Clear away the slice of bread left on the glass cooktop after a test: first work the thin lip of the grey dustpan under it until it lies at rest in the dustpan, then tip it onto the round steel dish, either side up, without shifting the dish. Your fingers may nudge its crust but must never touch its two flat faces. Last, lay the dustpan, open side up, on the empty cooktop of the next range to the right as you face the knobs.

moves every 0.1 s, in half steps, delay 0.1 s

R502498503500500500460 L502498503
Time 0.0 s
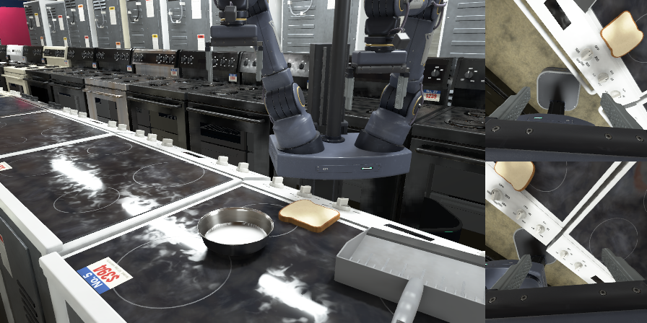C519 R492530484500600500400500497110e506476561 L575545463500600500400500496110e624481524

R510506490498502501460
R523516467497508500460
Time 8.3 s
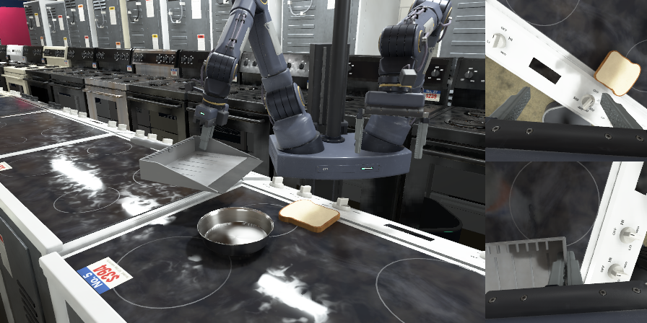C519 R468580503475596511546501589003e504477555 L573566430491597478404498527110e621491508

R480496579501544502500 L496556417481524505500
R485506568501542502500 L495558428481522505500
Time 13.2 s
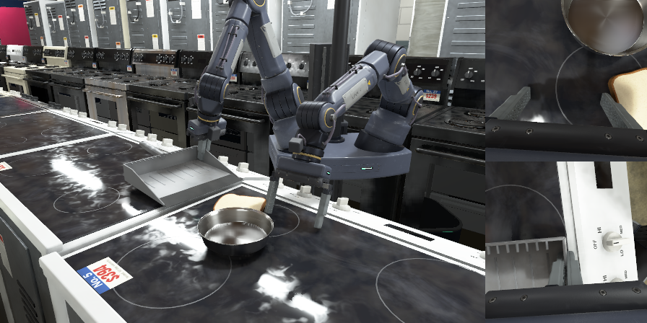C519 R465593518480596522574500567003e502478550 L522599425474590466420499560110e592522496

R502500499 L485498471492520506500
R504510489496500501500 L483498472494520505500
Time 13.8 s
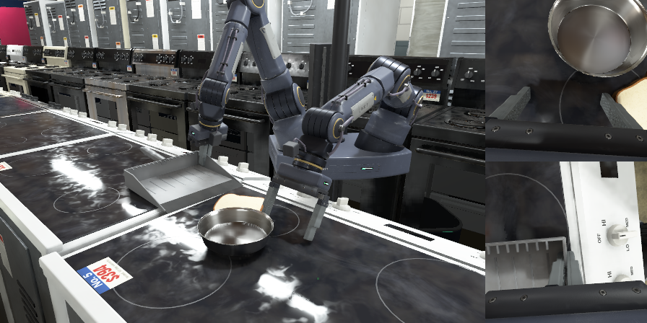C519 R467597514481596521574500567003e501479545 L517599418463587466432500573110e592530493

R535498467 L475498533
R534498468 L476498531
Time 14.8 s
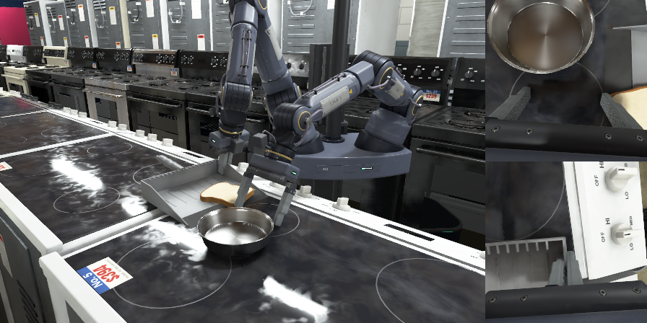C519 R484597495482596520574500567003e503481533 L502598434463587466432500574110e583526501

L517486486
L529478472
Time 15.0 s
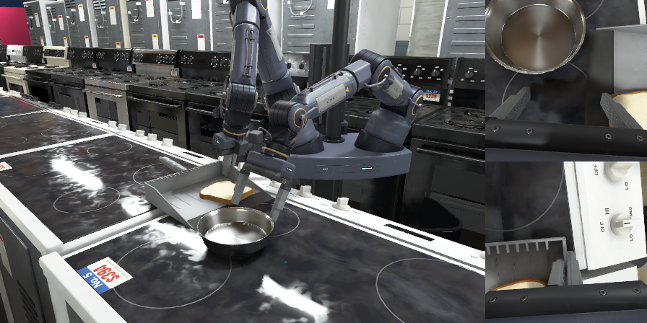C519 R485597494482596520574500567003e503481533 L502597434463587466432500574110e583526501

L532470470
L526468475
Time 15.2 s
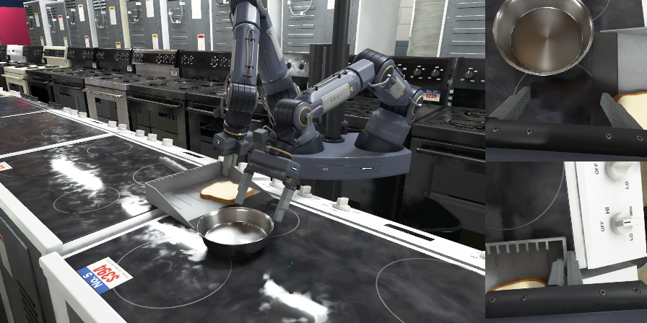C519 R486597493481596520574500568003e503481533 L505596431463587466432500574110e585525500

L521472481
L513482490
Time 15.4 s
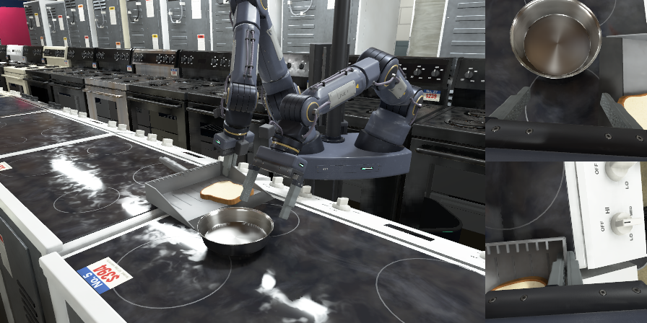C519 R486597493481596520574500568003e503481533 L507592428463587466432500574110e587525498

L506490498
hold
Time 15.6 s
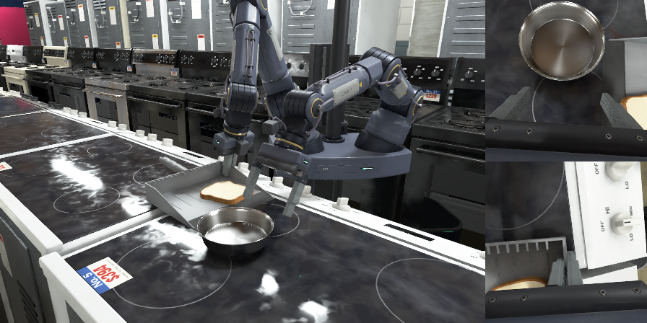C519 R486597493481596520574500568003e503481533 L509590426463587466432500574110e588524498

hold
hold
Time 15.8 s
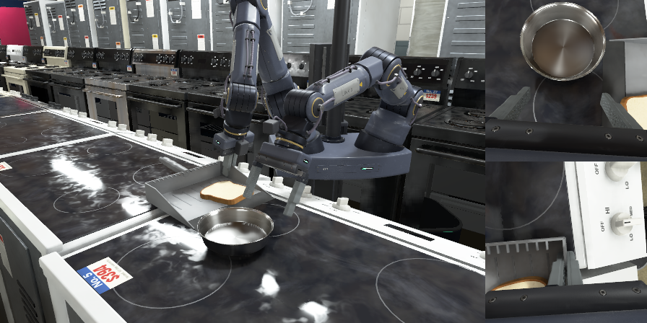C519 R486597493481596520574500568003e503481533 L509590426463587466432500574110e588524498

hold
L502498503
L504498505
hold
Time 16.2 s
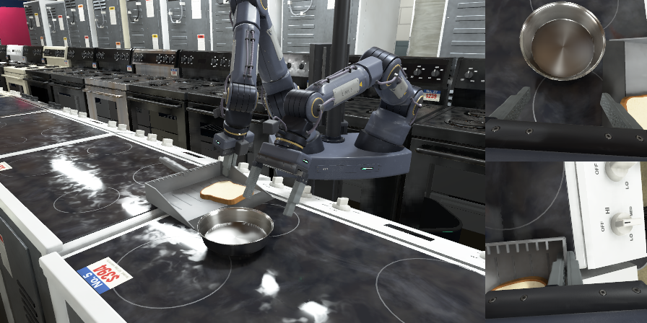C519 R486597493481596520574500568003e503481533 L509590427463587466432500574110e588524498

hold
hold
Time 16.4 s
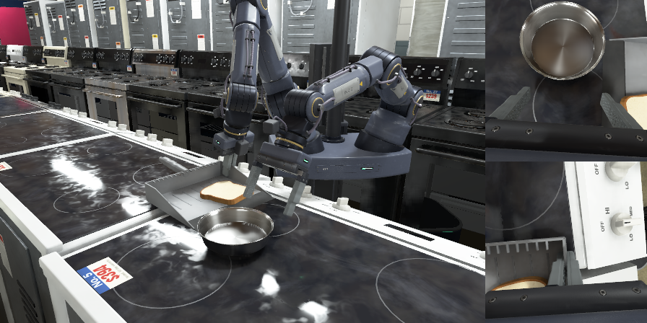C519 R486597493481596520574500568003e503481533 L509590427463587466432500574110e588524498

R500480503 L522484503
R498462504 L545470505
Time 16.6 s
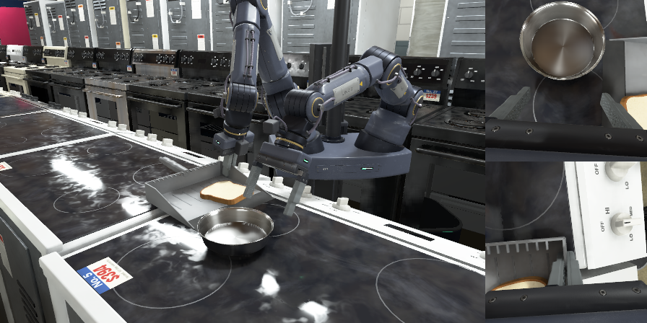C519 R485597494481596520574500568003e503481533 L509590427463587466432500574110e588524498

R495442497497500500500 L566454507
R490436487 L576448509
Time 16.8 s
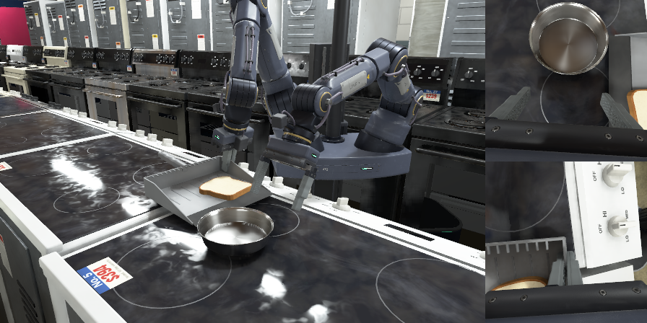C519 R485593494481596521574500568003e503480535 L514586427463586466432500574110e592519498

R476446463 L583442509
R465466439 L583444509
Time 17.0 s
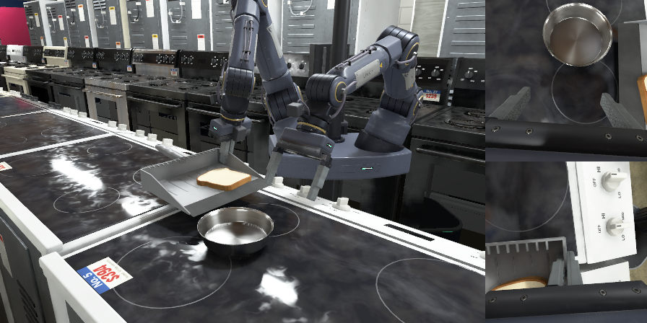C519 R483586492482596521574500568003e503479539 L522581428463586466432500574110e598511499

R457482422500500503500 L583442506
R457488422 L582444507
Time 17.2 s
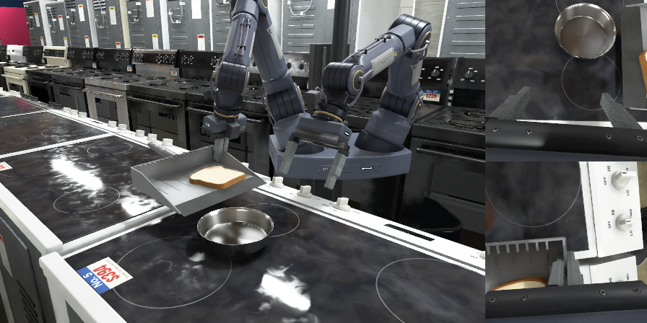C519 R479583484482596521574499568003e503480536 L531575428463586466432500574110e606504501

R454488422498500504500e485530438 L583442509
R459488428499500506500 L580446511
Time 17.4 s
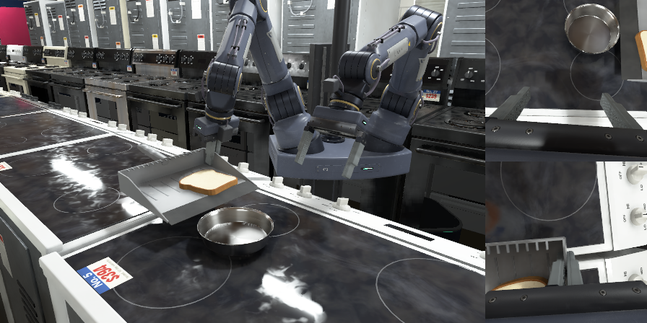C519 R474583476482596522574499567003e503483529 L540569429463586466432500574110e613499503

R467482442503500510500 L570452509
R485474461508500514500 L553464507
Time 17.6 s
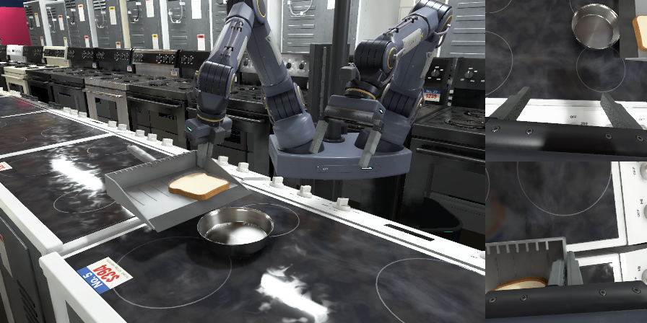C519 R470582469480595523574499567003e501486523 L548564430463586466432500574110e620494505

R497472480512500516500 L529480505
R501476492511500514500
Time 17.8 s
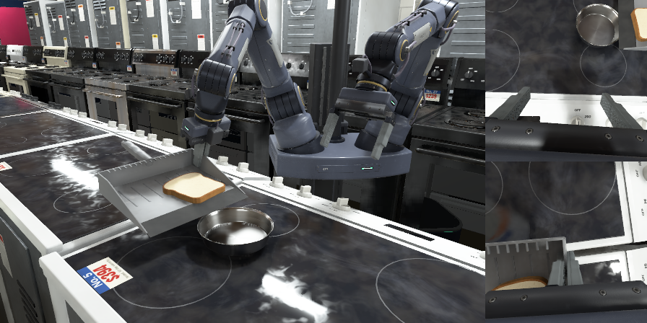C519 R469579465474592529574500567003e502489516 L553560430463586466432500574110e626491507

R503484498 L502498503
hold
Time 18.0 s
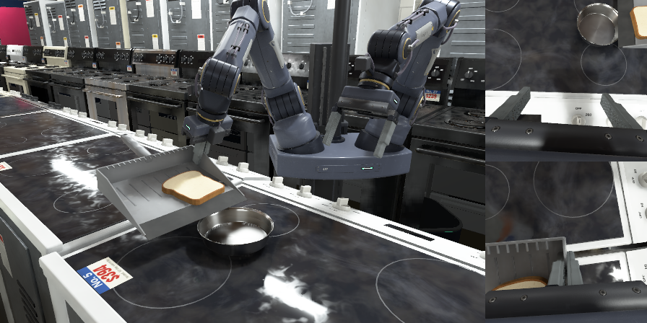C519 R469577464471590532574500567003e503490514 L553560430463587466432500574110e626491507

hold
hold
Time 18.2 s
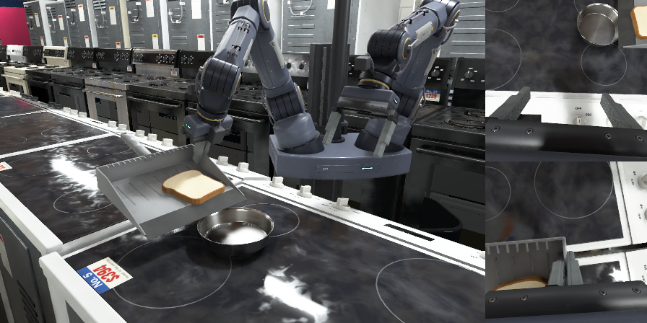C519 R469577464471590532574500567003e503490515 L553560430463587466432500574110e626491507

R504484499502500506500
R506474495509500511500
